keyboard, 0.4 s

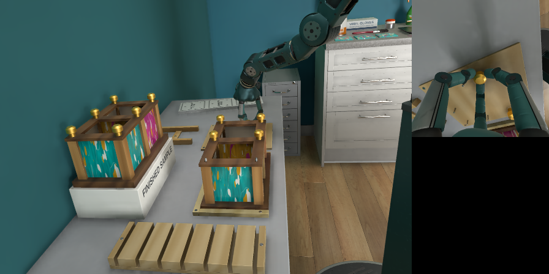R 111 497 1231, 0 100 0, 42 0 -91, 20, tips 0 -19 152, 15 9 153, -16 9 152. Base. Camera 525, -4 40 91, 99 11 0

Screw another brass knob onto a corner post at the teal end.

> a4 r29 s15 q2 l1 x15
